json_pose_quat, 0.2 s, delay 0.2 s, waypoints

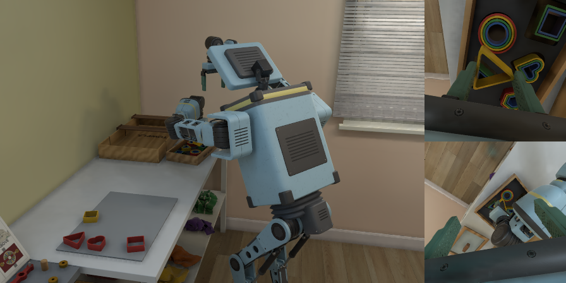R 432 20 411, 0 0 -100, 0 100 0, 110. L 574 21 94, -1 0 -100, 85 53 -1, 54. Base. Camera -1098 1235 841, 74 -58 -35, -62 -79 1
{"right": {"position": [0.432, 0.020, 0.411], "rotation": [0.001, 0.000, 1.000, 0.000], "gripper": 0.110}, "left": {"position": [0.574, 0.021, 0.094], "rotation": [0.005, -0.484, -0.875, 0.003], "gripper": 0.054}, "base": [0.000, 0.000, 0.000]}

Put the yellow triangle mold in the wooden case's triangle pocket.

{"right": {"position": [0.431, 0.020, 0.412]}, "left": {"position": [0.589, -0.022, 0.080], "rotation": [0.000, -0.501, -0.865, 0.003], "gripper": 0.048}}
